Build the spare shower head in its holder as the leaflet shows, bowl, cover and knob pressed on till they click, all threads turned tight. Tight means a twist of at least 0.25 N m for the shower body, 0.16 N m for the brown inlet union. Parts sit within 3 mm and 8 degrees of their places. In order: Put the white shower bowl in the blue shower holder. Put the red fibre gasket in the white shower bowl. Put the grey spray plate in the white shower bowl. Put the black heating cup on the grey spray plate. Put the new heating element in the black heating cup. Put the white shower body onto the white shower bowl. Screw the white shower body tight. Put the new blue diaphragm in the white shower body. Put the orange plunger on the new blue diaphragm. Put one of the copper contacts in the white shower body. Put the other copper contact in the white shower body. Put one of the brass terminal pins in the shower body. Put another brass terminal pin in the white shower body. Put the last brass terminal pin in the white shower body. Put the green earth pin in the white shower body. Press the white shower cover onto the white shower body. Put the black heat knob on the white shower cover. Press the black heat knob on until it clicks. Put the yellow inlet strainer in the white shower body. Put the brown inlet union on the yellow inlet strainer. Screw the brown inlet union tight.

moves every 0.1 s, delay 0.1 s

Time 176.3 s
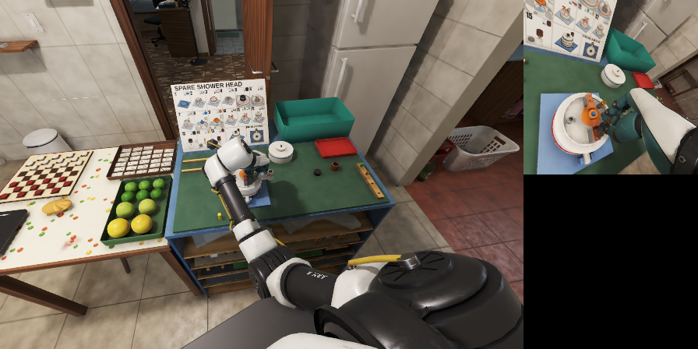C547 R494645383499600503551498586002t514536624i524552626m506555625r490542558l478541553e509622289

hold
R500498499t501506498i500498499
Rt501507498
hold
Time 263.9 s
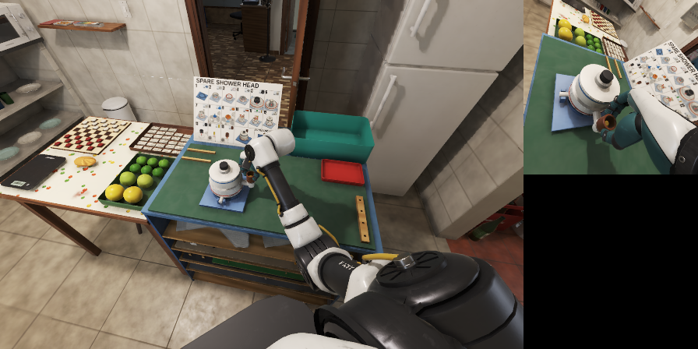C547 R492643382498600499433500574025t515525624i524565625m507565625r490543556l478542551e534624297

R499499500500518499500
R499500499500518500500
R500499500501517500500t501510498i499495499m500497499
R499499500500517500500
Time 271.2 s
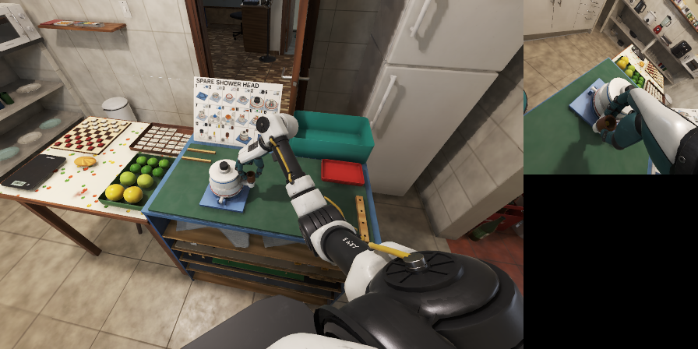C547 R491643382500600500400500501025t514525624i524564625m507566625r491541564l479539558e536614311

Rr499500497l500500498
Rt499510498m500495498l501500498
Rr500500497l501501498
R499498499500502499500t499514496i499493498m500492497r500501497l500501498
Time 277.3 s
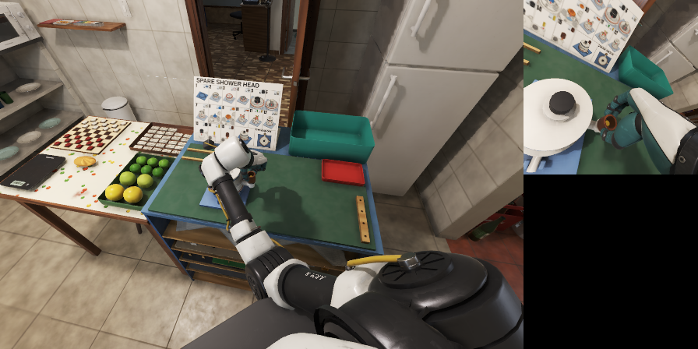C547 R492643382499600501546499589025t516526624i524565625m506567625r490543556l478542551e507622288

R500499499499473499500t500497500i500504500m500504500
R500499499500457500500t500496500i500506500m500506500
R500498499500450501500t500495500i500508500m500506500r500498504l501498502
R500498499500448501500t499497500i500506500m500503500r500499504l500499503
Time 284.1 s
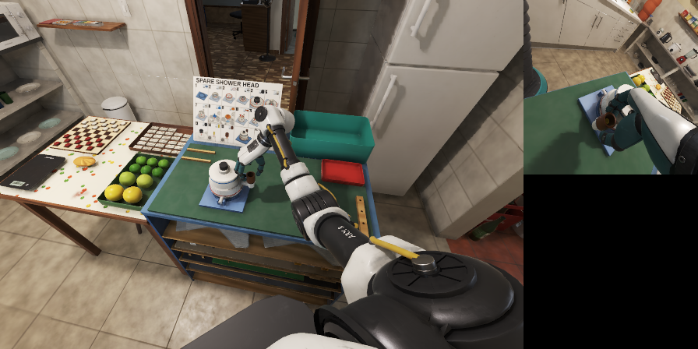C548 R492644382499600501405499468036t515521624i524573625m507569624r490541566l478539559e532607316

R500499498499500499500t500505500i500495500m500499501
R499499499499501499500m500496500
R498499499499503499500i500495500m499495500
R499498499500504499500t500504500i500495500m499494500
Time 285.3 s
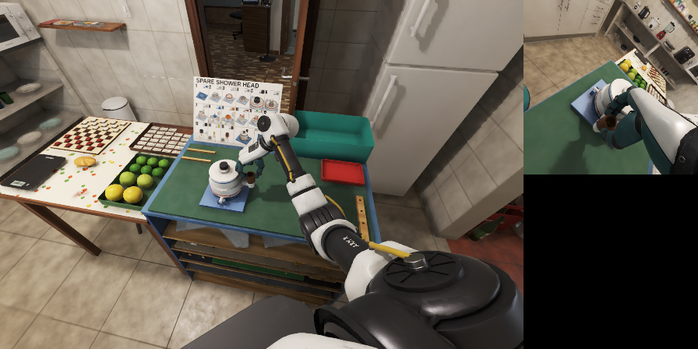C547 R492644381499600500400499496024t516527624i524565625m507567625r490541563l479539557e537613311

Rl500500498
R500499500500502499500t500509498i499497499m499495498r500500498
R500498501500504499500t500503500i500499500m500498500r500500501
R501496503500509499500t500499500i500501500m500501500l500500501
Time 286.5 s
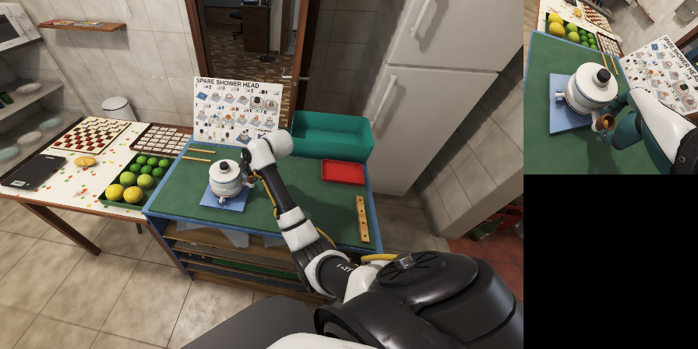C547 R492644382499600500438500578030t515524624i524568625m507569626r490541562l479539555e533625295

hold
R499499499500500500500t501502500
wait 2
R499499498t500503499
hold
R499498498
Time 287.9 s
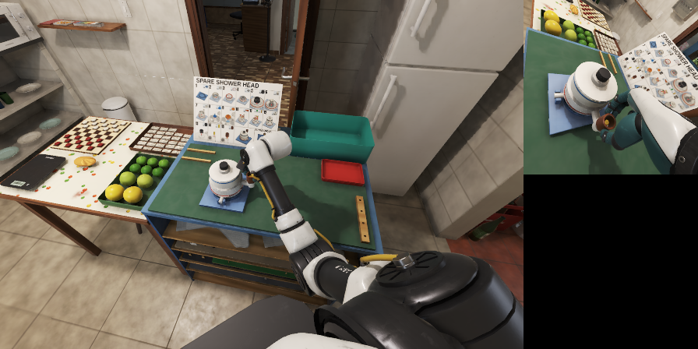C547 R492644382500600500439500579028t515524624i524568625m507567626r490540564l478539557e531625294

R500499498500506500500t501508498i500497499m500497498r500500499l501500499
R500499498500522500500t501506499r500500497l501500497
R500499499500542499500t501506499m500496499
R499498498500552499500t501506499i499498500m500495498r500500497
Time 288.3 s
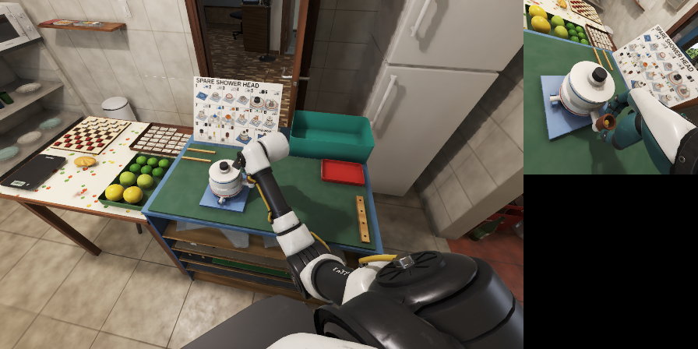C547 R492644382499600500453500588027t515525624i524567625m506566625r490540565l479539558e528626292

R498498498500554499500t501507499i499497500r500500497l500500498
R499498499500555500500t502508499i499496500m500494498l500500498
R499498499500554500500t503509498r500500497l500501498
R499498499500554499500t503511498i499495499m499493498r500500497l501501498
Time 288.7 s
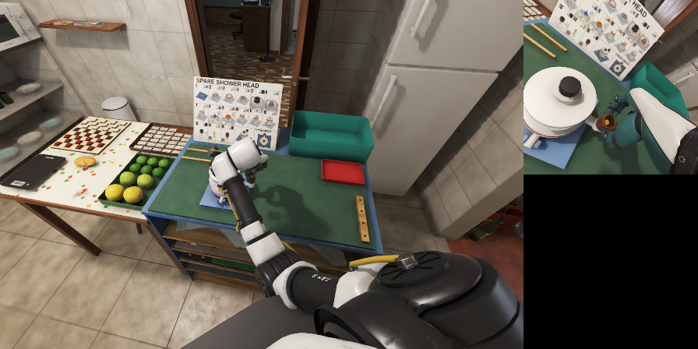C547 R492644382499600499529501596026t513525624i524567625m507565625r490540561l479540555e511623288

R499498500500554499500l500501498
R499498500500555499500r500501497l500501498
R499498500500552499500t504512498l500501498
R499497500500534499500
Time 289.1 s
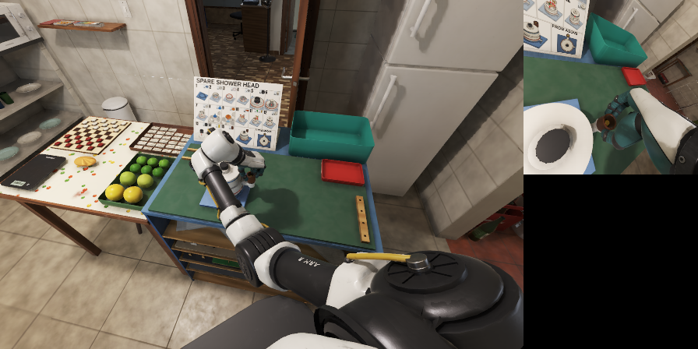C547 R492644382499600500589501545025t513525624i523566625m506565625r490540558l479541553e501613298

R500497500500514500500r499501499l500501499
R500497499500503500500
hold
Rt503509498i500496499m500495498r500501499
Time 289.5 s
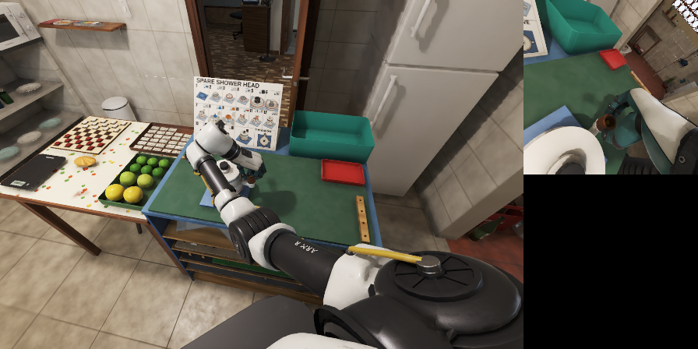C547 R492644382500600500599500516025t514526624i523566625m506565626r490542556l478542551e499606304

R500498500500497500500t501503499i500498499m500498499r500501500
R499498499500492500500t499499500i500501500m500501500r500499500
R499498499500475500500t500497500i500503500m500503500r500499500
R499498499500457501500t500495500i500505500m500505500
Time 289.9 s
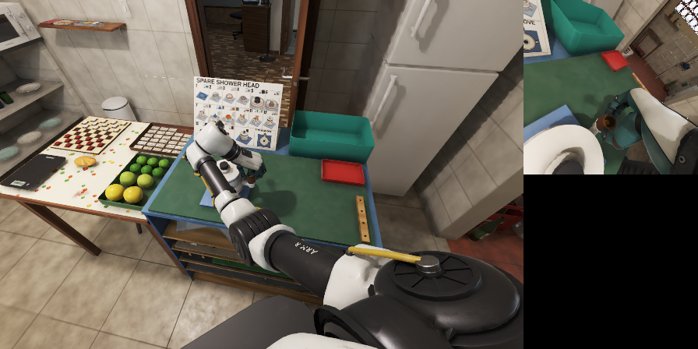C547 R492644382500600500598500521027t514525624i524567625m505566626r490542556l478542551e499607303

R500498498500448500500t501494500i500506500m500508499r500500502l500498503
R500498498501446500500t501497500i500504500m501506499r500499506l500499503
R500498498501446500500t501500500m501503500r500499505l500499504
R500498499501447500500
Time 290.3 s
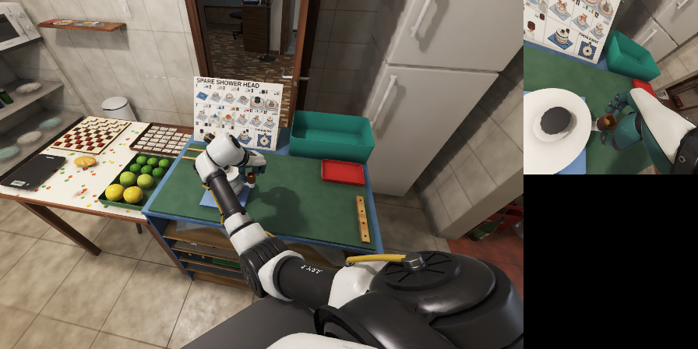C547 R492644382499600499559501580039t514519624i524573625m506573625r490541558l478541553e506620291

R500499499501446500500r500500502l501498504
R500499499500447500500r500500502
R500499499500446500500r500500502l501499503
R499498499500448501500r500500502
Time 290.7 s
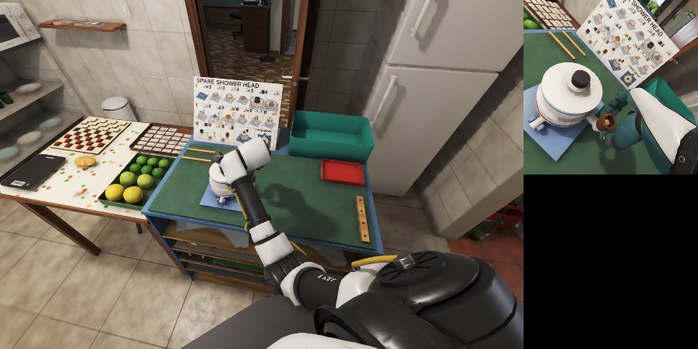C547 R492644382501600500484500599038t515520624i524573625m506574626r490540563l479539557e519626289

R499498498500466501500r500500502l500500502
R500498498500487501500r500500502l500500501
hold
hold
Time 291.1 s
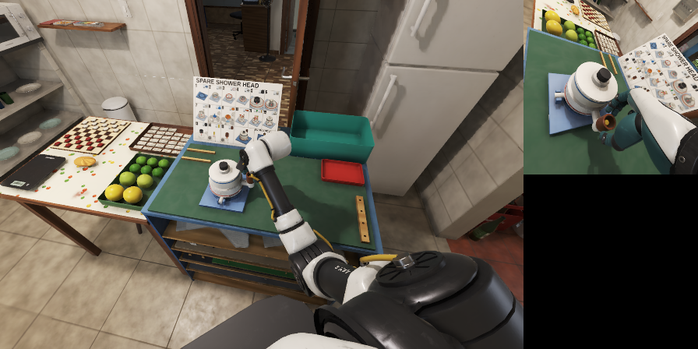C547 R492644382500600501438500578038t515520624i524573625m506574626r490540565l479539560e531625294

hold
hold
R500499499
R500499499
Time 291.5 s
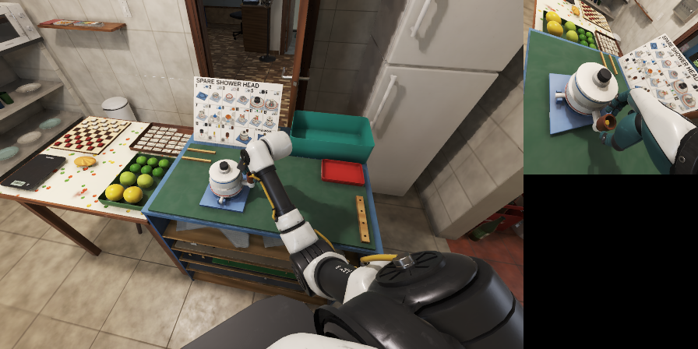C547 R492644382500600500438500579038t515520624i524573625m506574626r490540566l479539560e532625294

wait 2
Rt500505500i500496500m500494500
R499499499500502500500
R499499499500503500500t500505500i500496500m500494500
R500498498500503500500t500504500i500496500m500494500
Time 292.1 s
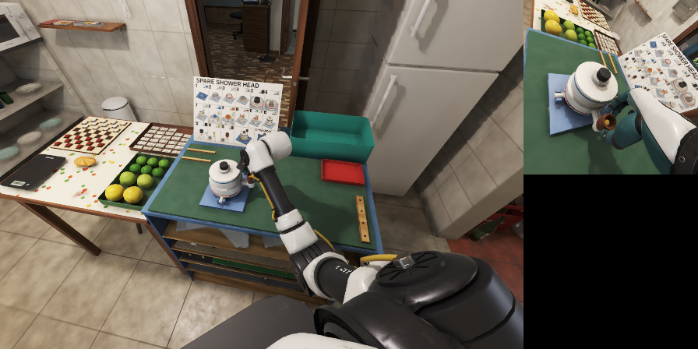C547 R492644382500600500440500580030t515524624i524570625m506568626r490540566l479539560e531625294

R500498498500513500500t500499500i500496500m500494500
R499499499500533500500t500499500i500496500m500499499
R499499499499548499500t501505499i500499500m500497498
R499498498499553499500t502511498i500499499m500497498r500500498l500500498
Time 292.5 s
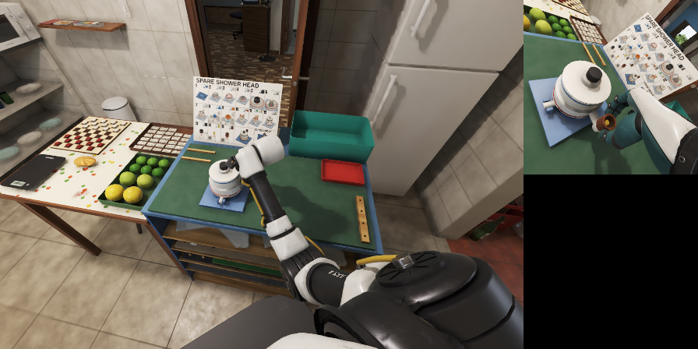C547 R492644382499600499469500595028t514523625i524566625m507566626r490540566l479539560e526626291

R500498498500555499500t502515497i499497499m499493498r500500497l501500497
R500498499501555499500i499496499
R500498499500555499500i499495499m500492498r500500497l501501497
R500498499500555499500r500500497
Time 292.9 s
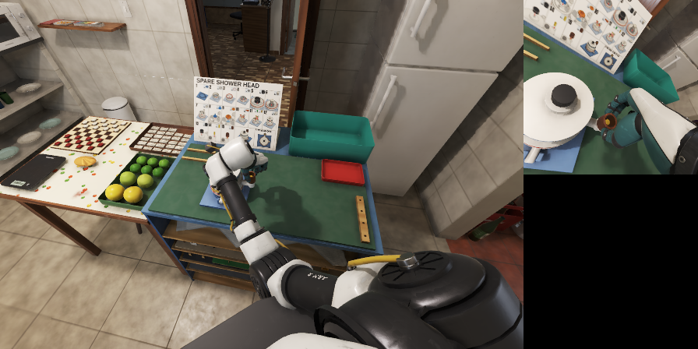C547 R492644382499600499547501588025t515527624i524567625m506566626r490540563l479539557e509623288

R500498499500555499500l500500498
R500498499500554499500r500500497l500500498
R500497499500544499500
R500497499500523499500m499493497r500501497l500501498
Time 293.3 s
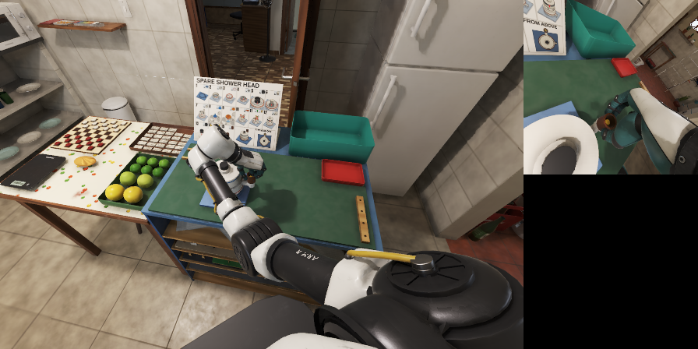C547 R492644382500600500596500528025t515527624i524567625m507566626r490540560l479540554e500611300

hold
hold
Rr500501499l500501498
hold
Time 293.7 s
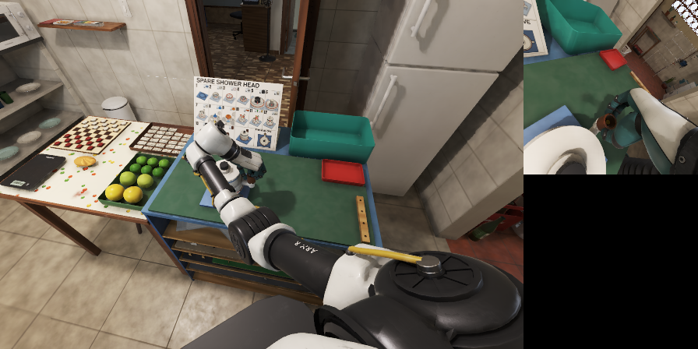C547 R492644381500600500599500516025t515527624i524567625m506566625r490541557l479541552e499606304

R500497499500498500500t501507499i500497500m500496499l500500499
R500497499500495501500t500501500i500499500m500499500r500499500l500499501
R499498499500484501500t500498500i500502500m500502500
R499498499500466500500t500496500i500504500m500504500
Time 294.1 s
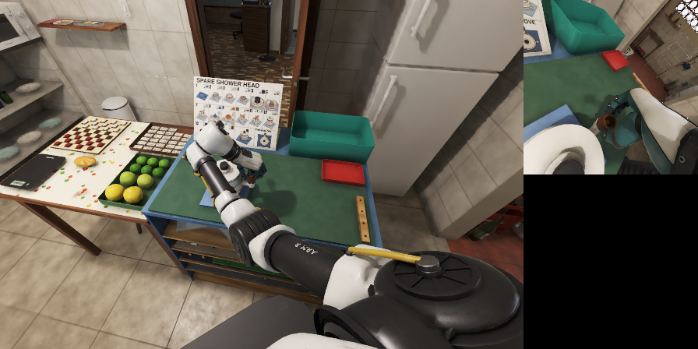C547 R492644381500600500598500520026t515526625i524567626m506566626r490541557l478541551e499607303

R499498499500452500500t500495500i500507500m500507500r500500502l501500502
R500499498501447500500i500505500m500506499r500500502l501498503
R500499498501446500500r500500505l501499505
R500499498501446500500m500501500
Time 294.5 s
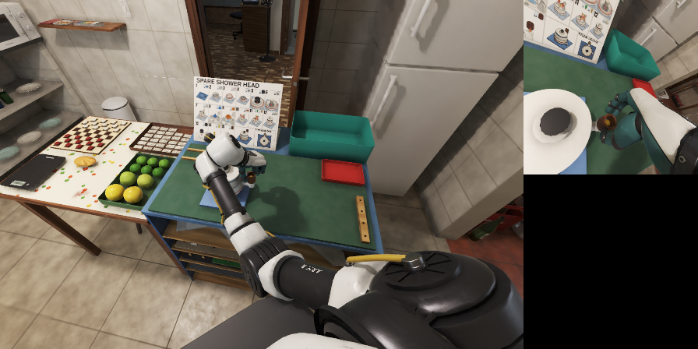C547 R492644382499600499560501580037t515521625i524573625m506573625r490541559l479539554e504618292

R500498499501446500500l500500503
R499499499500446500500r500500502l500500502
R499499499500445500500r500500502l500500502
R499499498500445501500
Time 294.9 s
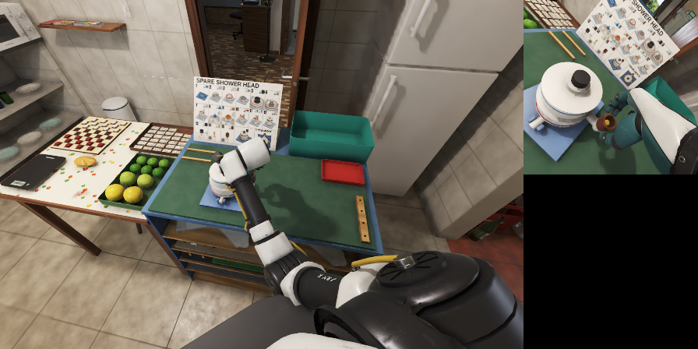C547 R492644382501600499484501599038t515520625i524573625m506574626r490540563l479539558e517626288

R499498498500456501500r500500502
R499498498500477501500
R499498498r500500502
hold
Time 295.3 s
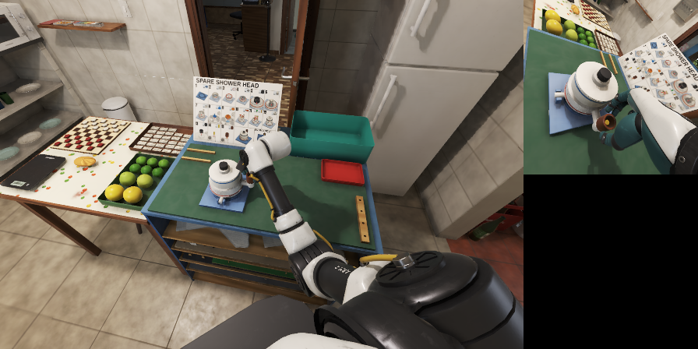C547 R491644382500600500438500578038t515520625i524573625m506574626r491540565l479539559e530625294

hold
hold
Rt500506500i500495500m500495500
R500499499500501500500t500507500m500494500
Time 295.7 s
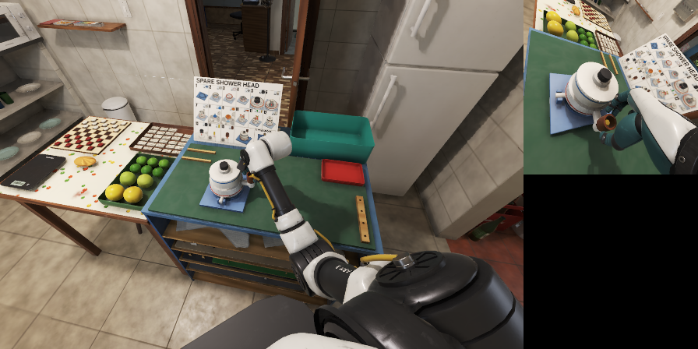C547 R492644382500600500438500578038t515520625i524573625m506573626r491540566l479539559e532625294

R499499499500503500500i500495500m500494500
R499498499500504500500t500506500i500495500m500494500
R499498499500506500500t500501500i500495500m500494500
R499498499500522500500t501502499i500499500m500499499
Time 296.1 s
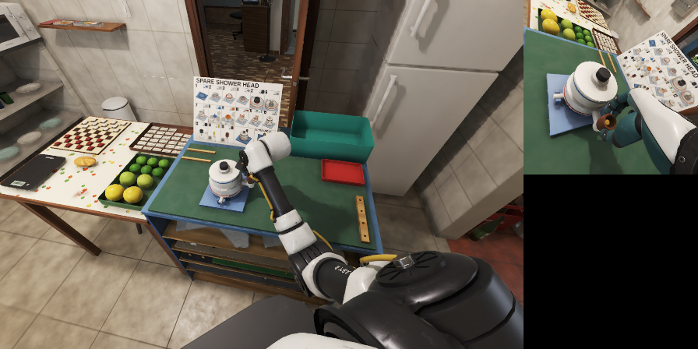C547 R492644382500600500441500581027t514525625i524568625m506567626r491540566l479539559e531625294

R500499499499542500500t501508498i499498499m500498498r500500499
R499499498499552499500t502513497i499497499m500496498r500500497l500500498
R499498498500555499500t502516496i499494498m500494498l501500497
R499498499501554499500t503514496r500500497
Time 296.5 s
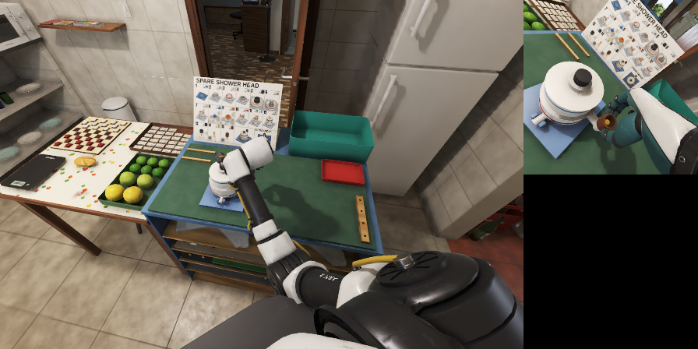C547 R492644382499600499498501600025t513527624i524567625m506567625r491540564l479539558e519626289

R499498499500555499500t503513497r499500497l501501497
R499498499500555499500m500493498
R499498500500554499500r500500497l500500498
R499498500500554499500r500500497l500500498
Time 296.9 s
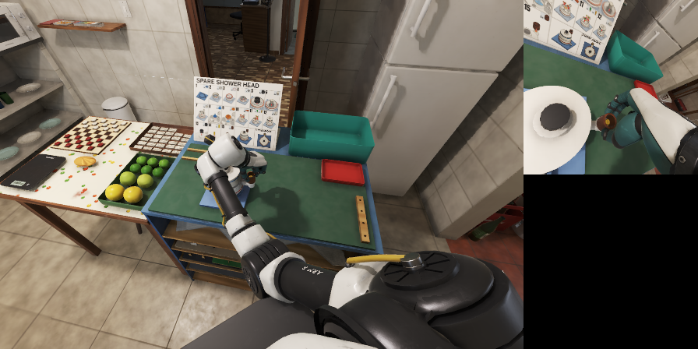C547 R492644382499600500572501570025t514527624i524567625m506566625r490540561l479540555e505619291

R499497499500553499500
R500497499500534499500t504513497r500501497l500501498
R500497499500514500500
hold
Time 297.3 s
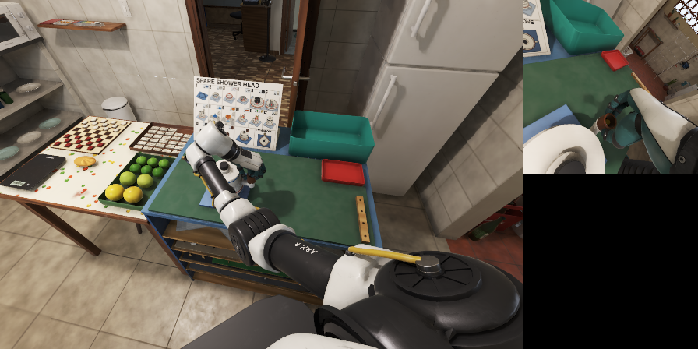C547 R492644381500600500599500517025t513527624i524567625m506566626r490541558l479540553e499607303

Rt504513497r500501499l500501499
Rt503511498i499495499m500495498
R500498499500497500500t501504499i500498499m500498499
R499498499500492500500t499499500i500501500m500501500r500499500l500499501
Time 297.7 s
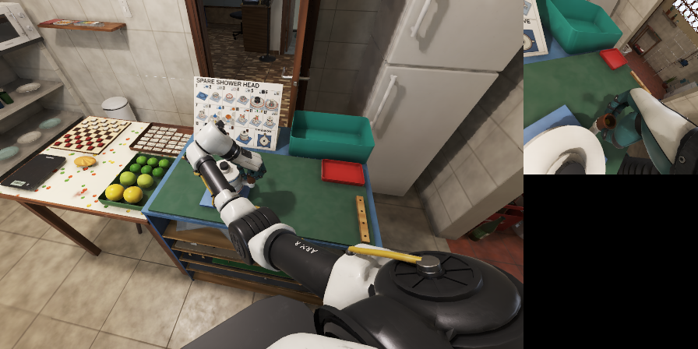C547 R492644381500600500599500516025t514527624i524567625m506566626r490542557l478541552e498606304

R499498499500475500500t499497500i500503500m500503500
R499499499500457500500t499495500i500505500m500505500
R500499498500449500500t500494500i500506500m500507500r500499502l500500502
R500498498501447500500t501496500i500503500r500501505
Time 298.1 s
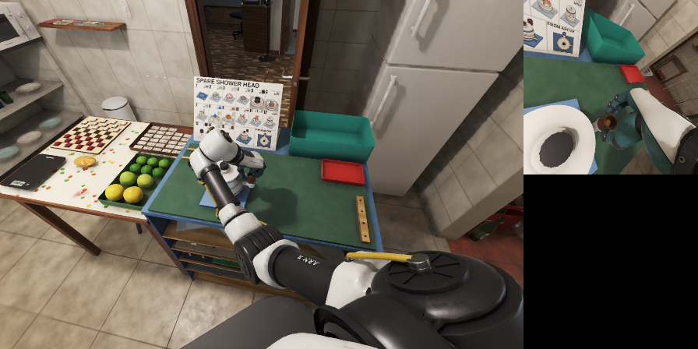C547 R492644382499600499581501558033t514523625i524571625m506570626r490541557l478540552e501613297

R500498498501446500500m500502500r500500505l501499505
R500499499501446500500t501500500l500500503
R500499499501446500500r500500502l500500503
R500499499500446500500r500500502l500500502
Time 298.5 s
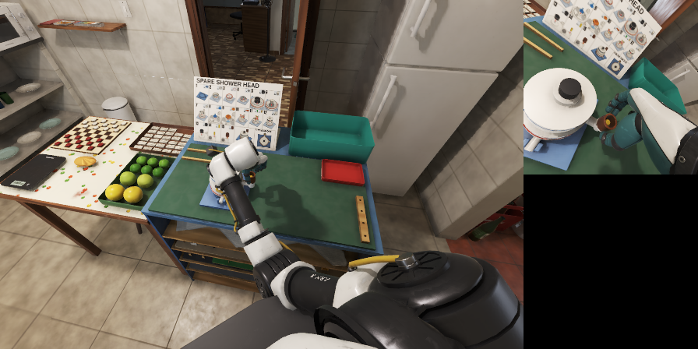C547 R492644382500600499524501597038t515520625i524573625m506574626r491541562l478540556e511624288

R500498499500446500500
R499498499500448500500r499500502
R499499498500467501500r499500502l501500501
R500498498499487501500r500500502
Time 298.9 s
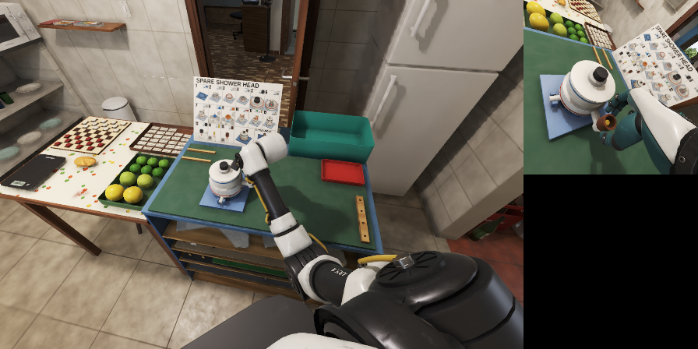C547 R492644382501600501442500582038t515520625i524573625m506574626r490541564l478540558e528626292

hold
Rl500499501
R499499498500500500500
R500499499
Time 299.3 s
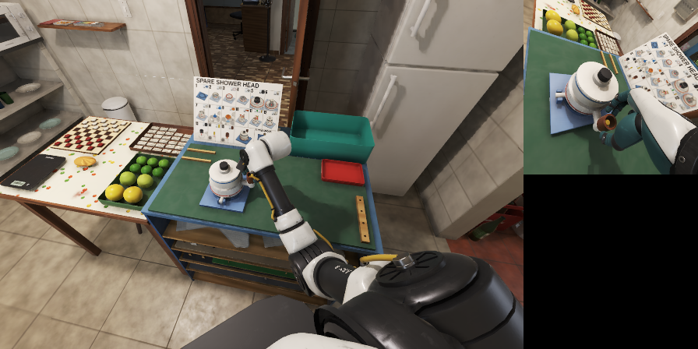C547 R492644382500600500438500579038t515520625i524573625m506574626r490541566l479539559e531625294

Rt500506500i500496500m500494500
R500498499500502500500
R499498499500503500500i500496500m500494500
R499498498500504500500t500505499i500496500m500494499
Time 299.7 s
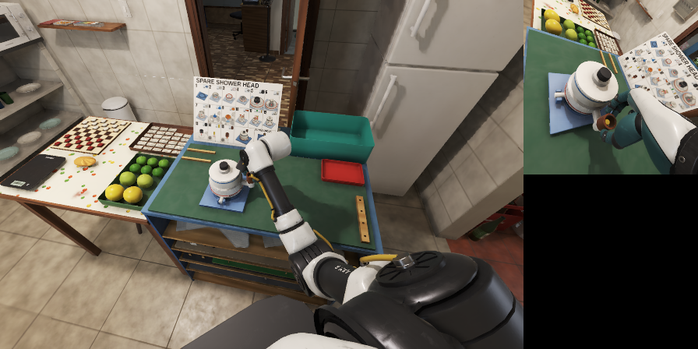C547 R492644382500600500440500580030t515525625i524570625m506569626r490541566l479539560e531625294

R499499499500513500500t500500499i500496500m500494499
R499499499500533500500i500496500m500499499
R499499498500548500500t501503500i499500500m500499499
R499498497500553499500t501509499i499499500m500498499r500500499l500500499
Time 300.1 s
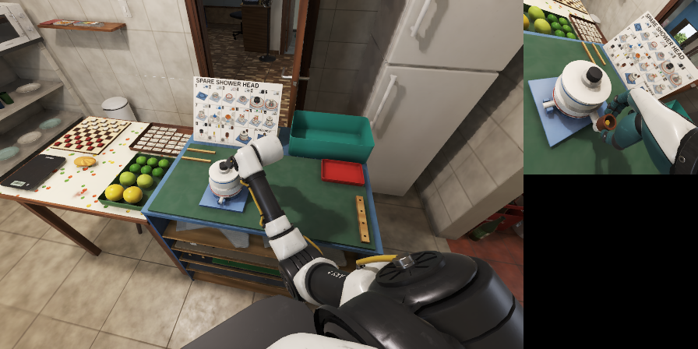C547 R491644382499600499470501595027t514524624i524566625m506567626r490541566l479539560e525626291

R500498498500554499500t502513498i499497499m500494498r500500497l501500497
R500498499500555499500t502512497i499495498m500492497
R500498499500555499500t501512497i499493498m500491497r500500497
R500498499500555499500t501511497r500500497l501501497
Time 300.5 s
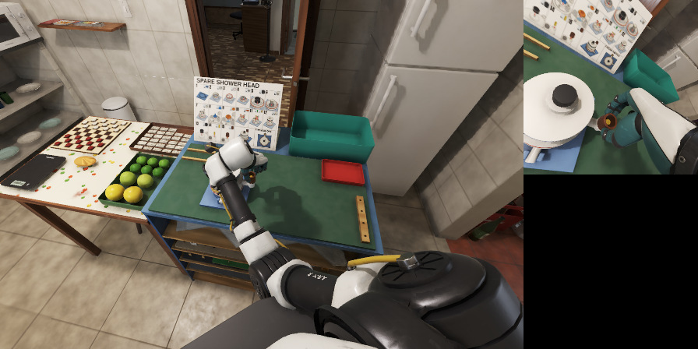C547 R492644382499600499547501588025t515527624i524567625m507567625r490541563l479539557e509623288

R500498499500555499500i499494499
R500498499500553499500r500500497
R500497498500544499500m499492498r499500497l500500498
R500497498500523500500
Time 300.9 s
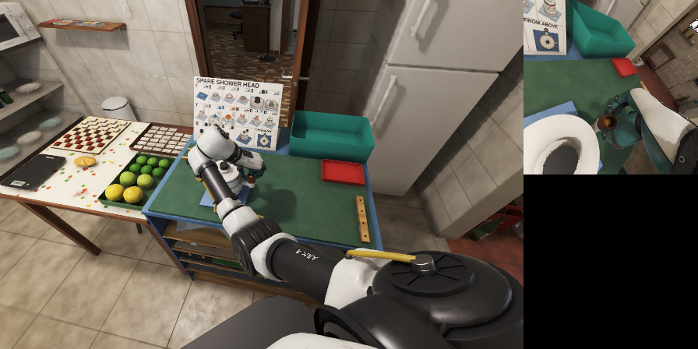C547 R492644382500600500596500528025t515527624i524567625m507567625r491540560l480540555e500610300

Rr500501497l500500498
hold
R500498498500500500500
Rt499512497r499501499l500501499
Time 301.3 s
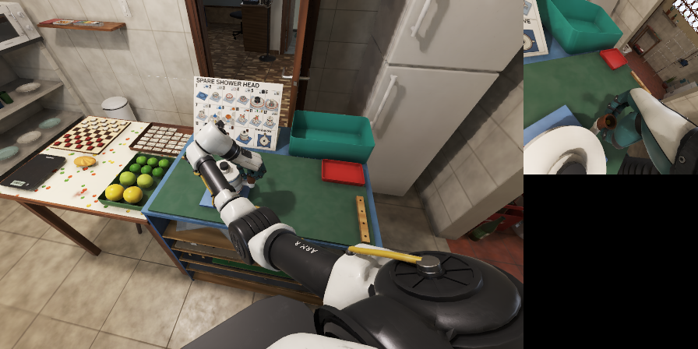C548 R492644381500600500599500516025t516527624i524566625m506566626r490541557l479540552e498606304

hold
R500498498500498500500t499507499i500497500m500496499r500501499
R500498499500495500500t500501500i500499500m500499500r501500500l500499501
R499498499500484500500t500498500i500502500m500502500
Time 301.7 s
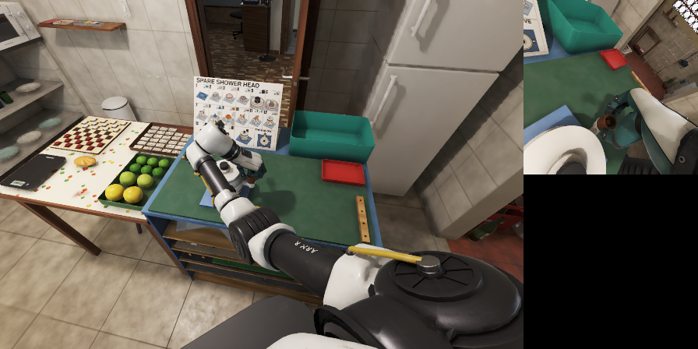C548 R492644381500600500598500518025t516526624i524566626m506566626r490542557l479541552e499606304

R499499499501465500500t500496500i500504500m500504500
R499499499501451501500t500494500i500506500m500507500r500499502l501500501
R500498498500446500500t500496500m500506499l501499504
R501498499501446500500m500503500r499499506
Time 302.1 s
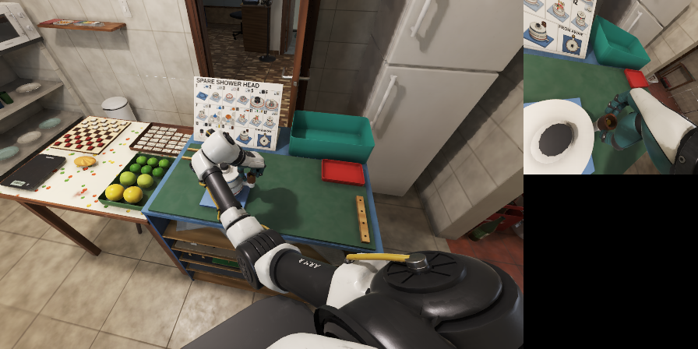C547 R492644382499600499575501566035t516521625i524571626m506572626r491541558l479540553e502615295

R500498499501446500500r499499504l500499503
R500498499501446500500t499500500m500499500l500500502
R500498499501446500500r500500502l500500502
R499499499500446500500r500500502
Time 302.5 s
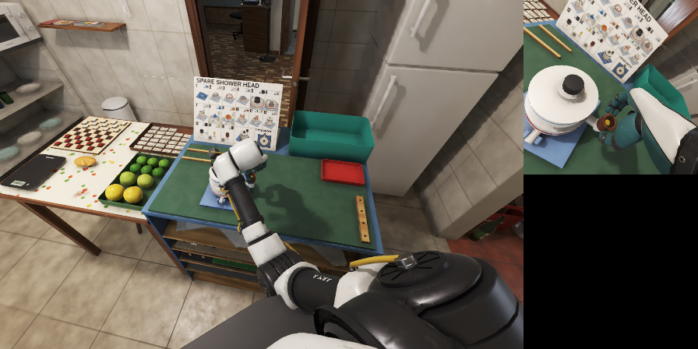C547 R492644382500600500504500600038t515520624i524573626m506573626r490540562l479539557e513625288

R499498499500445500500r500500502l500500502
R500498498500456501500r500500502
R500498498500478501500r500500502
hold
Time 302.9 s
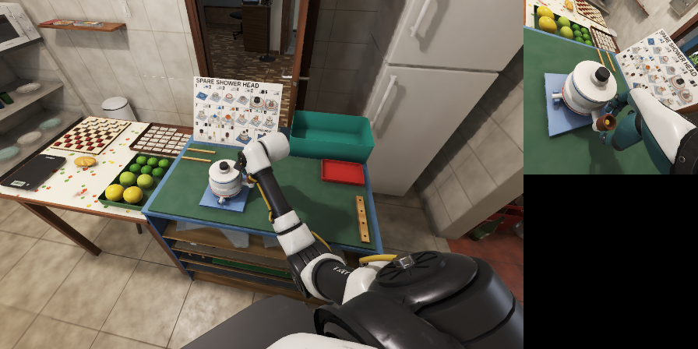C547 R492644382501600500439500580038t515520624i524573626m506573625r490540565l478539559e530626293

hold
hold
hold
Rt500505500i500494500m500495500
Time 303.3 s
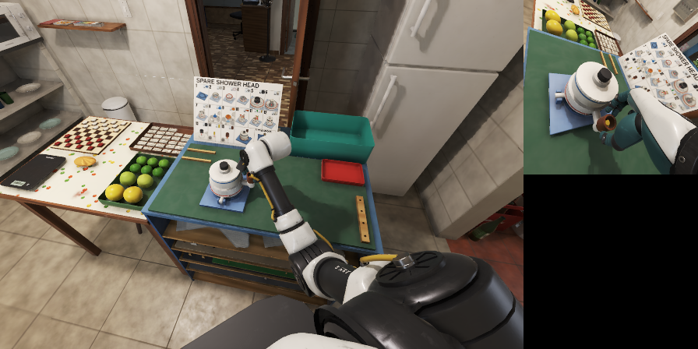C547 R492644382500600500438500579038t515520624i524573626m506573625r490540566l479539559e531625294

hold
R499499499500502500500t500505500i500494500m500495500
R499499498500503500500t500505500i500494500m500495500
R499498498500506500500t501500500i500494500m500495500
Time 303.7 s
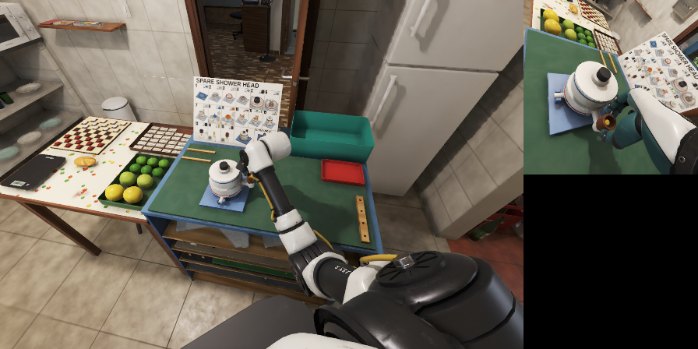C547 R492644382500600500440500580028t515524625i524567626m506568625r490540566l479539559e531625294

R499498499500523500500t501500500i500498500m500495500
R500499499499542500500t501505499i499496499m500498499
R500499498500551500500t502512497i499495498m500498498r500501498l500501498
R499499498500555499500t502516496i499493497m500496497r500500497l501500497
